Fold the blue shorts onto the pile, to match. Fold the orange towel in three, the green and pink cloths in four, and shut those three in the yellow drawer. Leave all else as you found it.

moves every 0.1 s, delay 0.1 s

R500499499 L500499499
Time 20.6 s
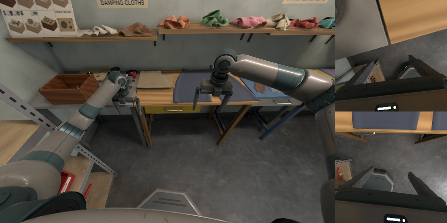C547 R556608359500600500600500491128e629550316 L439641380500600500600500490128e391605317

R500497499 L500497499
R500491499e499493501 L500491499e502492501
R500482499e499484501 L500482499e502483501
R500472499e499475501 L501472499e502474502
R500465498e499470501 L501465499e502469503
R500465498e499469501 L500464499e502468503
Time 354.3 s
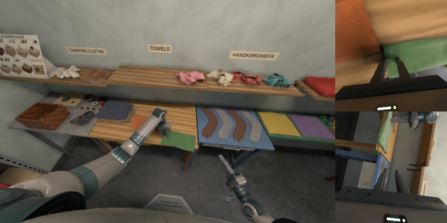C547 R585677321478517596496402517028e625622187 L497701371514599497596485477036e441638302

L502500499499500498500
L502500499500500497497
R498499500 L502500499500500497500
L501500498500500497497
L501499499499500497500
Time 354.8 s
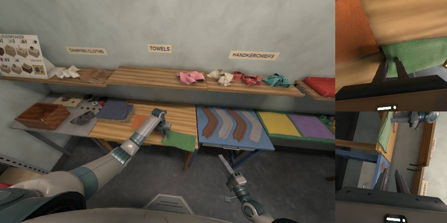C547 R584677321478517596496402517028e624622187 L498701370517598496596482478029e441638301

L501500499499500497497
L502499499
L502499499500500498497
L503499498500500497500
L503499498
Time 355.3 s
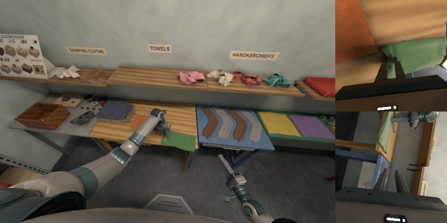C547 R584677321478517596496402517028e624622187 L499700370521598495595479478020e441638301

hold
L501499499500500499500
hold
L499499499500500499490
L499499499500500499490
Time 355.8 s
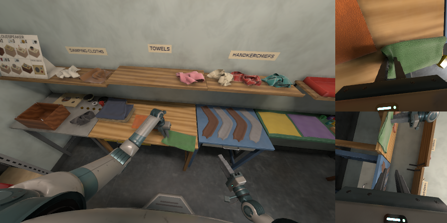C547 R584677321478517596496402517028e624622187 L500700370523597495595476478012e441638301

L499499500500500500494
L499500500500500500494
hold
hold
hold
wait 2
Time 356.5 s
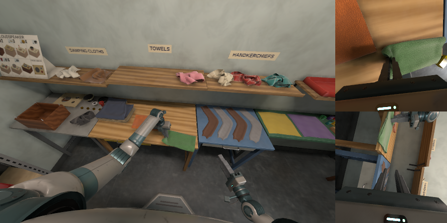C547 R584677321478517596496402517028e624622187 L500700370524597494594476478009e441638301

hold
L500495498500500501500
L502490498
L505485497500501502500
L507483497501502502500
L508482497501502502500
L509482497501501503500
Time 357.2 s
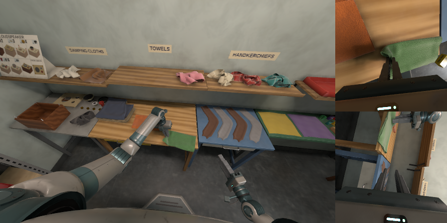C547 R584677321478517596496402517028e624622187 L502695369522598495595478477008e442638302

L510482496501500504500
L511481496501500504500
L511481496501500504500
L511482496501500504500
L508486497
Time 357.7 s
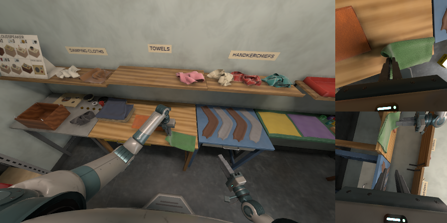C547 R584677321478517596496402517028e624622187 L507688368516599496596483476008e445636303

hold
hold
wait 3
R500500499
R500503499e500505501 Le500503503
R499507499e500509500 L499498499e500506504
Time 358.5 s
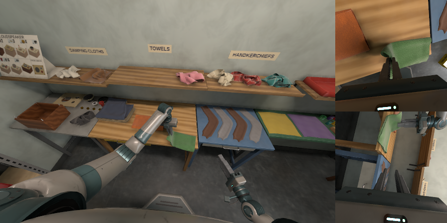C547 R584677321478517596496402517028e624622187 L508686368515599496596484476008e447636304

R499512499e500514500 Le500511505
R499515499e500517500 Le501513505
R499519499e500520501 Le502516506
R499522499e500523501 Le502518507
R499524499e500526501 Le502520508
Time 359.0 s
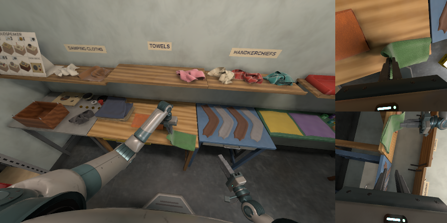C547 R584677321478517596496402517028e624622187 L508681368515599496596484476008e447635305

R499526499e500528501 Le503521509
R499527499e500529501 Le503521510
R499527499e500529501 Le504521510
R499527499e500529501 Le504521510
R499526500e500529500 Le504521510
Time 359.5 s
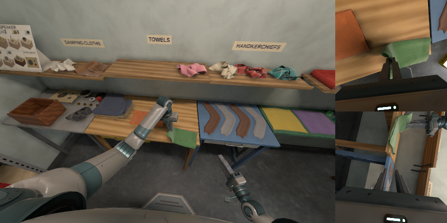C547 R584677321478517596496402517028e624622187 L508671368515599496596484476008e447633308

R499525500e499528500 Le500517513
R499523499e499525500 L499500499e493512516
R499520499e500522500 Le489508517
R499517499e500518501 Le488505516
R499513499e500515501 Le491503513
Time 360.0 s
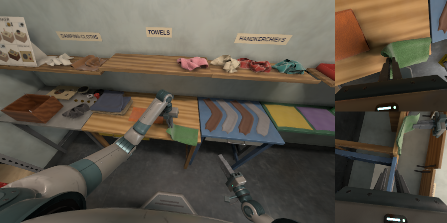C547 R584677321478517596496402517028e624622187 L508660368515599497596485476008e446629313

R500509499e500510501
R500505499e500506501
Re500503501
hold
hold
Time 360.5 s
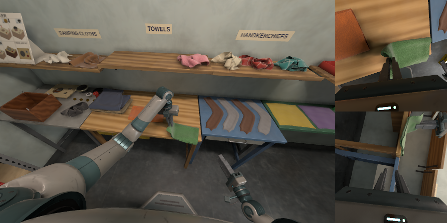C547 R584677321478517596496402517028e624622187 L508656368515599496596484476008e444626316

L507495498501500503500e501490511
L515490496501500507500e504480520
L522487494502500510500e509473526
L524489493502500511500e514472526
L526492492503500511500e519472524
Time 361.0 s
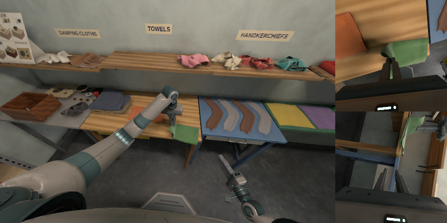C547 R584677321478517596496402517028e624622187 L514654366507600498597493476008e446620323

L528494492503500511500e524472522
L529496491503500512500e529472519
L529497492503500512500e532472517
L527499492503501511500e532473515
L525501493503500510500e530474513
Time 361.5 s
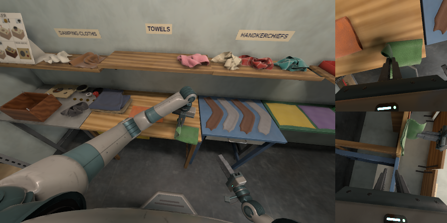C547 R584677321478517596496402517028e624622187 L524652364492600502597508476008e454611329

L523504493502500508500e528476511
L522506493502500508500e528476509
L521508493502500508500e529477507
L521509494502500508500e531477505
L521510494502500508500e532477503
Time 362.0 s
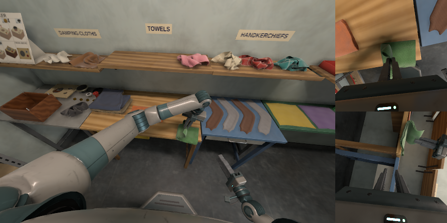C547 R584677321478517596496402517028e624622187 L535655361479598505595522476008e468599334

L521511494502500507500e533478501
L520512494502500507500e534479498
L520514494502500507500e535481495
L519515494502500507500e538487490
L518515495502500506500e537492487
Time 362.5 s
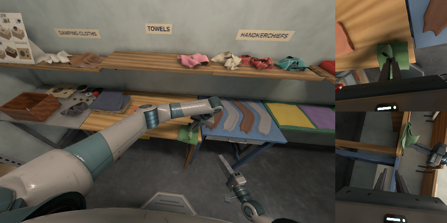C547 R584677321478517596496402517028e624622187 L543661359469595507592532477008e482592333

L513511496502500504500
hold
hold
hold
hold
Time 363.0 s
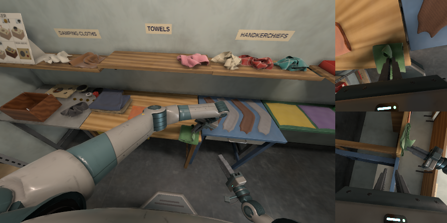C547 R584677321478517596496402517028e624622187 L546664358465593508591536478008e488591331

hold
hold
hold
L499499498
hold
L500499498500500501500
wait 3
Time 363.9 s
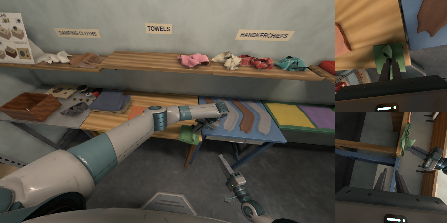C547 R584677321478517596496402517028e624622187 L547664358465593508591536478008e488591330

hold
L503499498500500498517
L506499497499500496529
L509499497498500493500
L510499496498500491512
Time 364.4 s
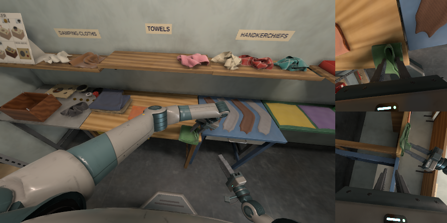C547 R584677321478517596496402517028e624622187 L548664358467594508591534477037e488591330

L511499496498500490500
L511498496498500489500
L510498497498500490500
L510498497498500490500
L510498497498500491500
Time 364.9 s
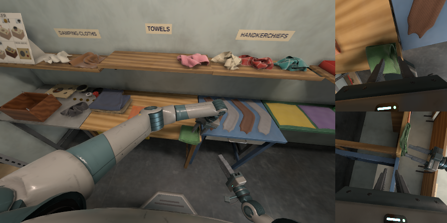C547 R584677321478517596496402517028e624622187 L553663357480598505595521476049e484593331

L510498497498500491500
L510498496498500492500
L509498496498500492500
L507498497
hold
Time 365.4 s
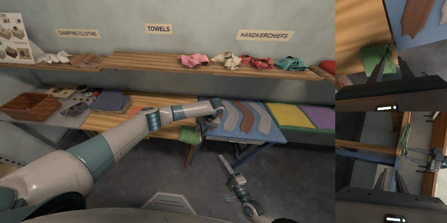C547 R584677321478517596496402517028e624622187 L557663355492600502597508476049e480595332

L501499499
L500499499500500499500
L499499499
hold
hold
L500491499500501500500
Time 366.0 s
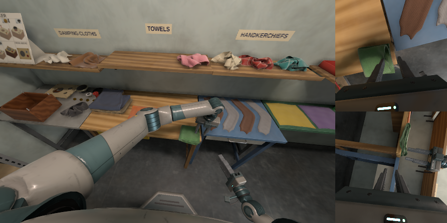C547 R584677321478517596496402517028e624622187 L558663355493600502597507476049e480596332

L501483499501502499500
L501475499502502499500
L499471499503503498500
L493467500505505498500e485487512
L484464502507509496500
